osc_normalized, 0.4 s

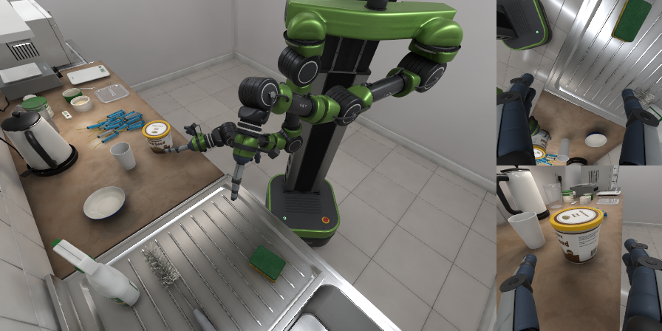R 199 -697 85, -36 -89 -27, -93 38 1, 126, tips 0 -75 146, 12 74 147, -12 74 147. L 513 -397 248, 0 0 -100, 94 -34 0, 126, tips 0 75 145, 12 -74 147, -12 -74 147. Camera 941 -386 765, -67 0 -74, -4 100 3

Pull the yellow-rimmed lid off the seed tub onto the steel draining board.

[-0.175, -0.430, -0.146, 0.000, 0.000, 0.000, -1.00, 0.000, 0.000, 0.000, 0.000, 0.000, 0.000, 0.000, 0.000, 0.000, 0.000, 0.002, 0.001, 0.000, 0.000, 0.000, -1.00, 0.000, 0.000, 0.000, 0.000, 0.000, 0.000, 0.000, 0.000, 0.000]
